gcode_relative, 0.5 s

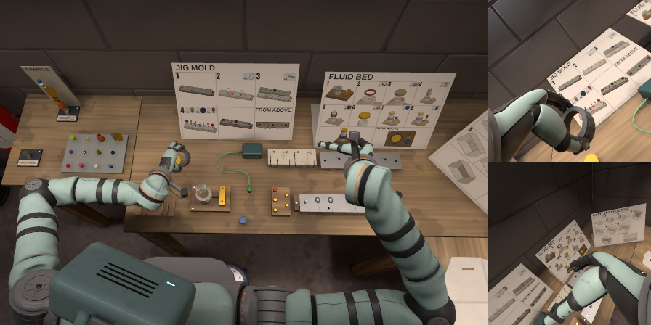R 382 -394 479, 62 50 -60, 32 -86 -39, 81, tips 13 -10 103, 18 89 104, 3 90 105. L 469 30 167, 40 -18 -90, -91 1 -41, 53, tips 12 -6 104, 20 -71 105, 5 -72 105. Base. Camera 43 -186 1187, 38 1 -93, 1 -100 0

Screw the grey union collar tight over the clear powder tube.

T1 G91 G1 X0.2 Y-0.4 Z-0.2
T2 G91 G1 X-75.5 Y-59.7 Z-0.3 A6.9 B15.9 C-3.7 S37.9
